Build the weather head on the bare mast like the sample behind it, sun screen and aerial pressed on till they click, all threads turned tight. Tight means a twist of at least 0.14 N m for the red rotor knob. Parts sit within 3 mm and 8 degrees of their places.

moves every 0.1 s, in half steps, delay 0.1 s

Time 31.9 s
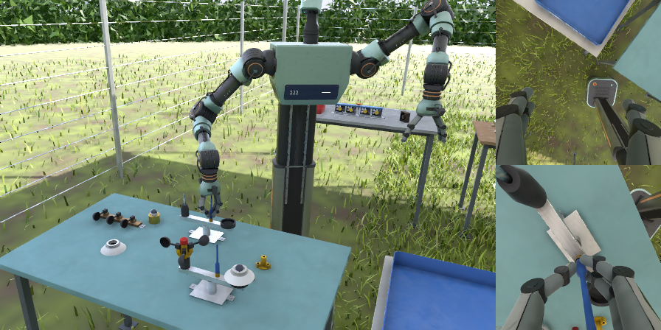C521 R466693611500600500581500559000t500491645i512510646m488507646e453609685 L666608606500600500401500490126t500575645i512426647m488426647e684500665

R501510504t500518491
R501518504t500520490i500484493m500485493
R501526504t500522487i500483492m500482491
R501530504t500524485i500482491m500482490
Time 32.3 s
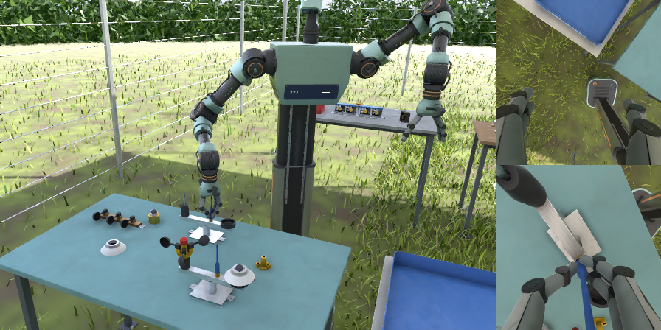C521 R466694611499600499581501559000t500492644i512510645m488502644e454610685 L666608606500600500401500490126t500575645i512426647m488426647e684500665

R502532506t500524486
R502532506m500486493
hold
hold
R504520507
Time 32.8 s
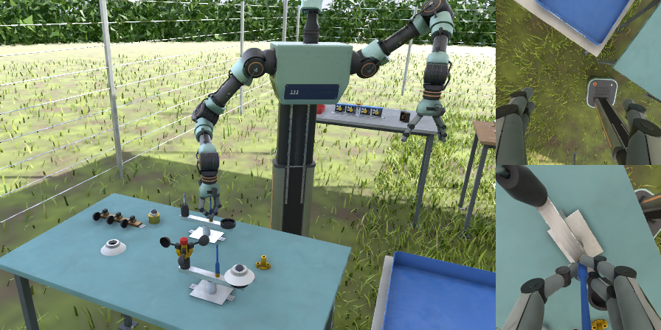C521 R465695610499600500580501559000t500493643i512510645m488501643e455611685 L666608606500600500401500490126t500575645i512426647m488426647e684500665

R504510507
R504502507
R504496507
R506494506
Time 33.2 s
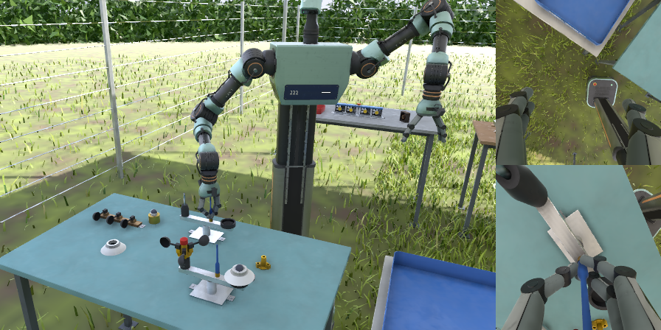C521 R465694610500600500581500559000t500493643i512510645m488502644e454610685 L665608605500600500401500490126t500575645i512426647m488426647e684500665

hold
hold
hold
Rt500522488
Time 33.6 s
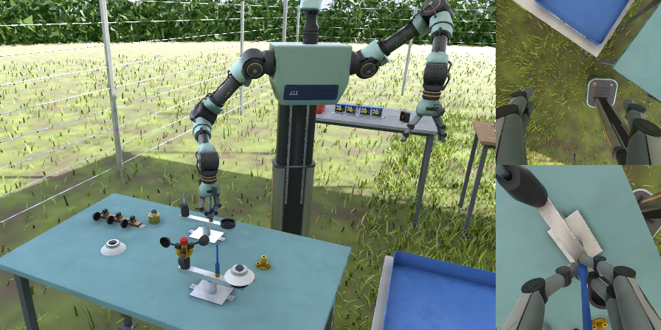C521 R465694610500600500581500559000t500493644i512510645m488502644e454610685 L665608605500600500401500490126t500575645i512426647m488426647e684500666

R504494505t500514492i500488495m500494496
Rt500498499i500501499m500509500
Rt500486502i500510501m500518502
Rt500484502i500511501m500520502
R504494507t500486502i500511501m500521503
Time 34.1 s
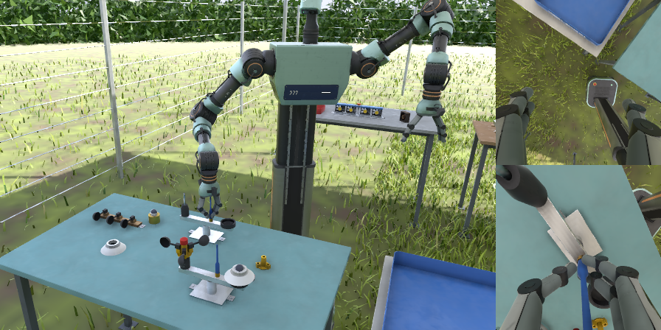C521 R466694611500600500581500559016t500482645i512518646m488514645e453610685 L666608605500600500401500490126t500575645i512426647m488426647e684500666

Rt500494500i500506500m500512501
Rt500499500i500501500m500502500
R500494500m500498500
R500486500
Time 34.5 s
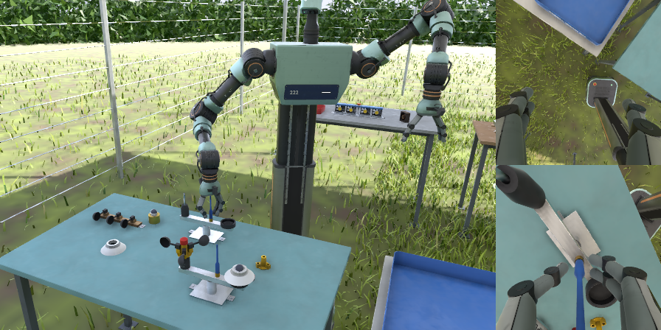C521 R466693611500600500581500559028t500477646i512522647m488523646e453609686 L666608606500600500401500490126t500575645i512426647m488426647e684500665

R498472501
R499458503m500499500
R499446504
R499436503
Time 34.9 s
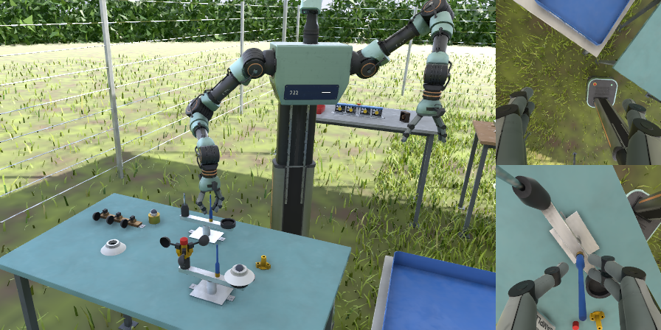C521 R466683611500600500581500559028t500477646i512522647m488522646e447603685 L666608606500600500401500490126t500575645i512426647m488426647e684500665

R499432503
R501432502t500496500i500504500m500504500
R507438502t500487500i500513500m500513500
R516440503501502497500t500484500i500517500m500517500
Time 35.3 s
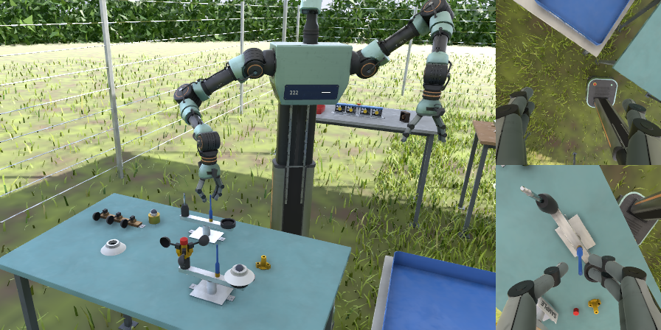C521 R466670611500600500581500559042t500469646i512529647m488529647e435585679 L665608606500600500401500490126t500575645i512426647m488426647e684500665

R536446520507506496500i500513500
R550454539515512495500t500493500
R528486556525516494500
R495518569531520492500
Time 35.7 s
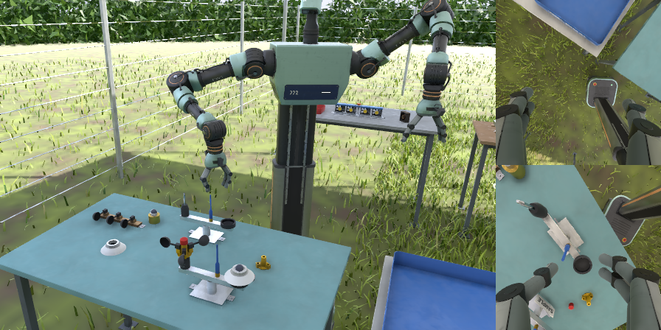C521 R474664618503599510585492552061t500460646i512539647m488539646e431576674 L666608605500600500401500490126t500575645i512426647m488426647e684500665

R465544574532522490500
R450554575530524490500
R441560571526526490500
R434560569520528490500
